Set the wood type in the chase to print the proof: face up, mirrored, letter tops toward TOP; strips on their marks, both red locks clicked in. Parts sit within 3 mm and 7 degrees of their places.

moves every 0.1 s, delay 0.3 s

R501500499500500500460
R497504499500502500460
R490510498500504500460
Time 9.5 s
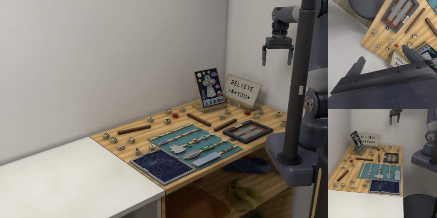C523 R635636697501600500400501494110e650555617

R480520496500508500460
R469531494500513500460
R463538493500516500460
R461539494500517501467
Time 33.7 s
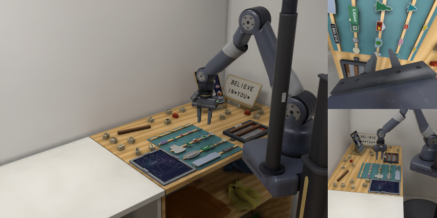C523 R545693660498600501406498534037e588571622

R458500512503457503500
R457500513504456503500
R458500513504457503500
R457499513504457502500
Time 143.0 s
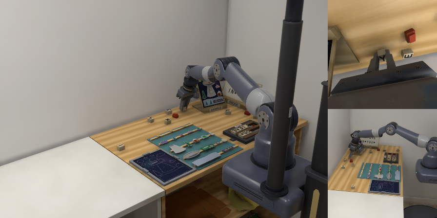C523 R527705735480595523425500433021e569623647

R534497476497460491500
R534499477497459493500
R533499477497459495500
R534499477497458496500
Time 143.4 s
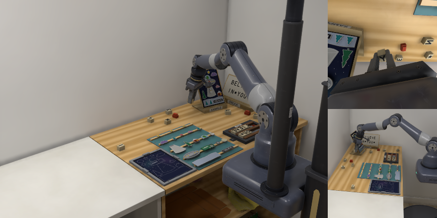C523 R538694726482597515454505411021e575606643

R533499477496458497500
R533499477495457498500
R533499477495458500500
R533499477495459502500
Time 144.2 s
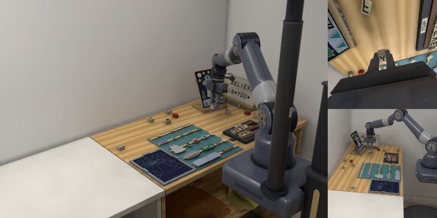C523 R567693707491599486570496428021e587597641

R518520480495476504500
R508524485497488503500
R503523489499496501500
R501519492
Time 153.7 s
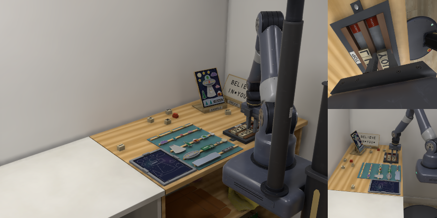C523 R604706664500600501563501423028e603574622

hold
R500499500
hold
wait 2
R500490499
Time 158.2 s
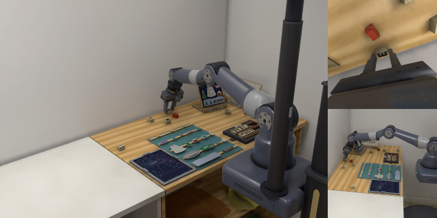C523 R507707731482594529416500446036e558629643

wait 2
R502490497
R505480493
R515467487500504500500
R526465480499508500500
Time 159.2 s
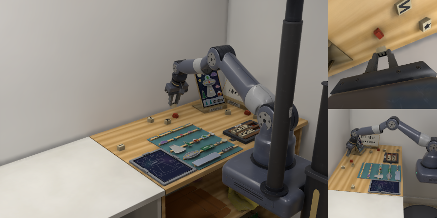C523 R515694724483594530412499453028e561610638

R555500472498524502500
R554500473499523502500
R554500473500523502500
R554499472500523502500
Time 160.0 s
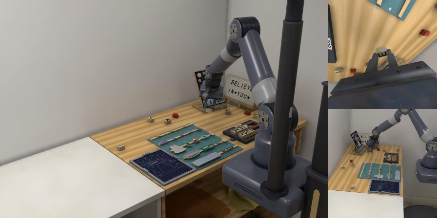C523 R561693701498594534402490520028e580580625

R555499473503523503500
R553500474503523503500
R551502475503522503500
R545505480503519503500
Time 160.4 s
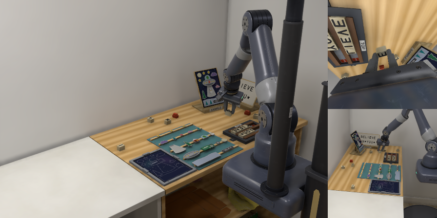C523 R584693689505593537416484551028e590572619

R531510490502513502500
R517514499501507500500
R506510502
R502503501
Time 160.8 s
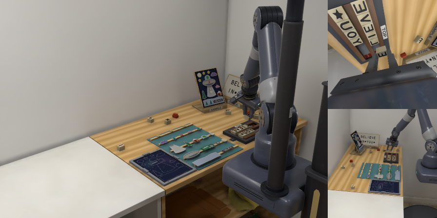C523 R605695680511592538435478573028e599568614

hold
hold
R498501499
R496502499
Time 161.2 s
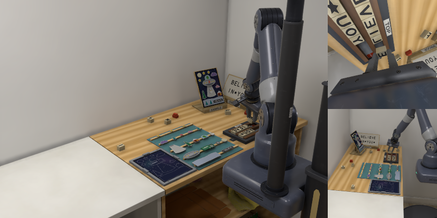C523 R607698680513591538438478575028e600570618

R497505499
R499509499
R500509499
R501507499
R502504498
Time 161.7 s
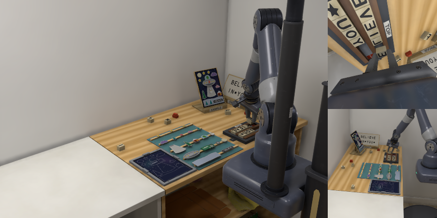C523 R606699680513591538438478575028e600571619

R502501497
R501500498499500499500
R500501499497500498500
R500502500494500494500
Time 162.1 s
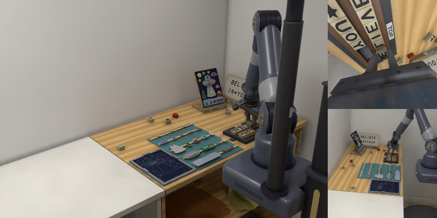C523 R607702680513591538438478575028e600573621

R499504501490500491500
R497505500489500491500
R496506499491500493500
R497505499
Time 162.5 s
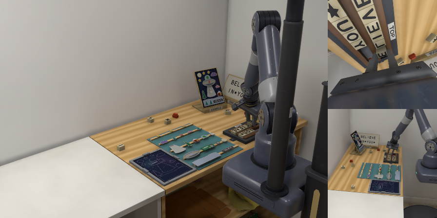C523 R607703679517592534437484576028e599573622

R499505499
hold
R500502499500500500500
hold
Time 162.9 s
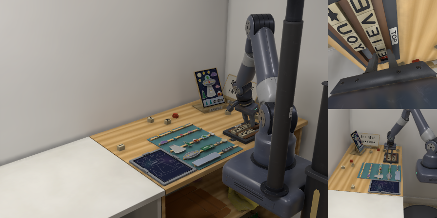C523 R605706680527594522436500577028e594577626

hold
R500500499
hold
R501499499
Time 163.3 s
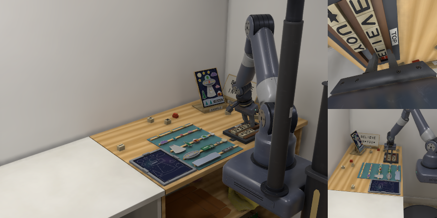C523 R605706680527594522436500577028e594577626

hold
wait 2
R500500500500500500510
R500500500500500500509
hold
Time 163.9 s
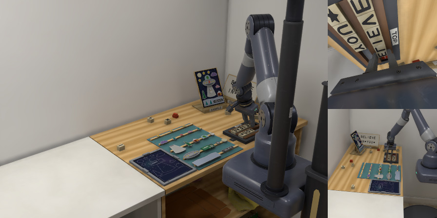C523 R605706679527594522436500577028e594577626

hold
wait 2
R497489497
R492479495500499500500
R477471496498493500500
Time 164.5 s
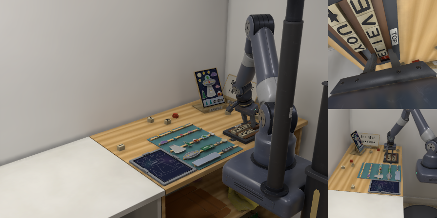C523 R605706679527594522436500577037e594577626

R461470499496487501500
R447480506495480502500
R441494511495476502500
R437500514495473502500
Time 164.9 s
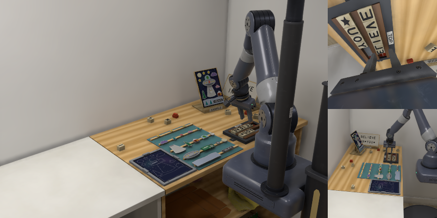C523 R598696678525594522431501572037e593573620

R437500514496473502500
R438500513496473503500
R436500514497473503500
R439500514498473503500
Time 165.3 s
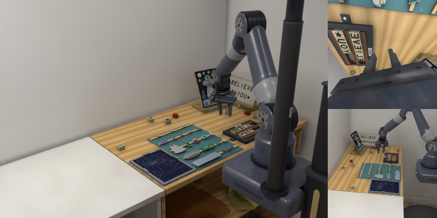C523 R573693683515596522410504543037e584573618

R439500513499473502500
R437500514500472503500
R438500514501473503500
R439500513502473503500
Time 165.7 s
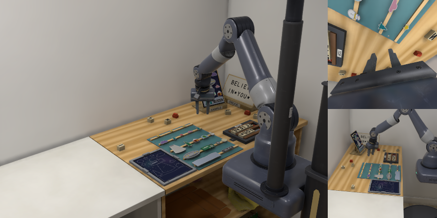C523 R545693689503598522400502504037e573579621

R439499513502473503500
R438499514503473503500
R439500514504473503500
R443504513504476502500
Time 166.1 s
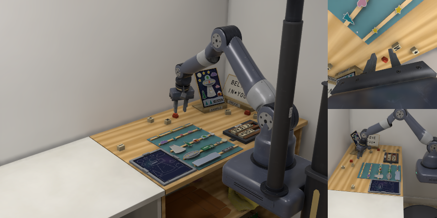C523 R518693696491597521407499464037e563588624

R450509513504479502500
R467515510503487502500
R484518507502494502500
R495512504
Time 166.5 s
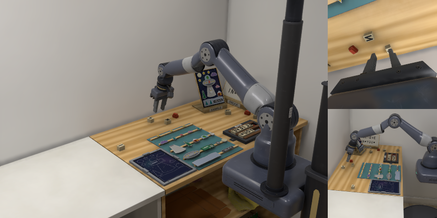C523 R492695702481596520427500432037e552602628

hold
hold
hold
hold
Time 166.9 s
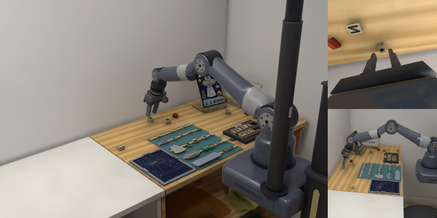C523 R485701704477595521433500425037e548614631

hold
R502499500
hold
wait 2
R503503497
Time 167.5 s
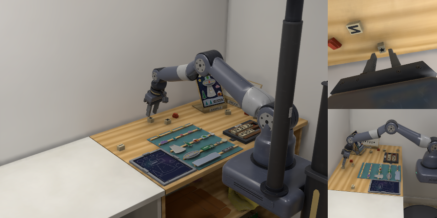C523 R485701704477595521433500426037e548614631

R505507495500501500500
R502514498
R498518502
R497518503
R498512502
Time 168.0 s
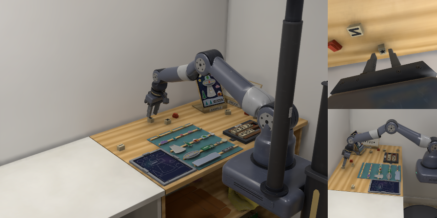C523 R486702704477595521433500426037e548613631

R499506501
hold
hold
hold
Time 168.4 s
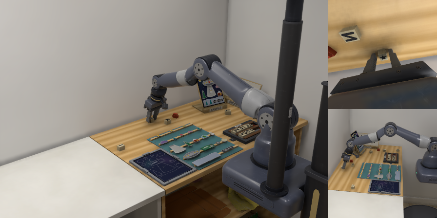C523 R485709705477595521433500426037e546619632

R501498500500500500479
hold
hold
hold
hold
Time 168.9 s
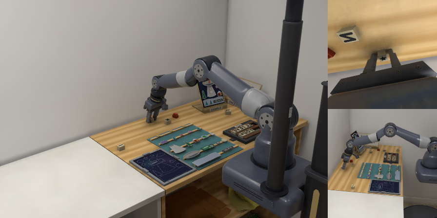C523 R484710705477595521433500426034e546620632

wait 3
R503490497
R507478495500499500500
R516464491500495499500
R527458489500489497500
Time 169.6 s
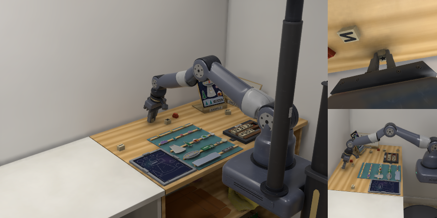C523 R484710705477595521433500426021e546620632

R540469490499478494500
R552485492499466491500
R557497493498461491500
R558499493498459492500
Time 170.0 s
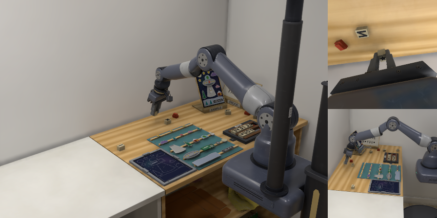C523 R491697702477595519439501421021e551605629

R557500493497459494500
R557500493497459496500
R558500493497458498500
R557499494496458499500
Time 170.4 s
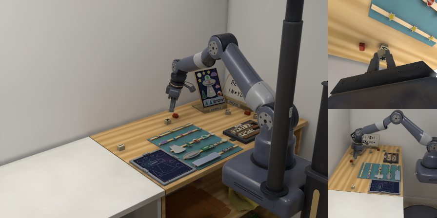C523 R514693698482598506489504401021e562596631

R557499494495458500500
R556499494495459501500
R556499493495459503500
R557500493494459505500
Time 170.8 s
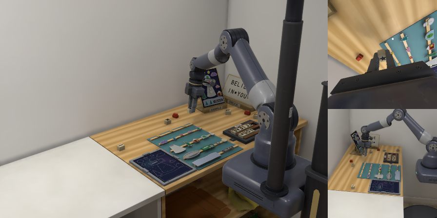C523 R538693695487599491549499413021e573592633

R552504492494463505500
R545511491495468505500
R527519490497479504500
R513525489498489502500
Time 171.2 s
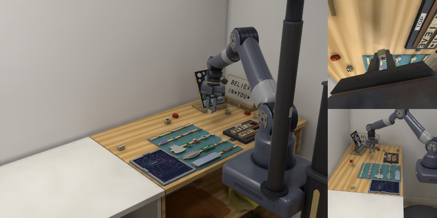C523 R563693693493597477590496456021e584592637

R503523490
R500519493
R500515496
R500512498
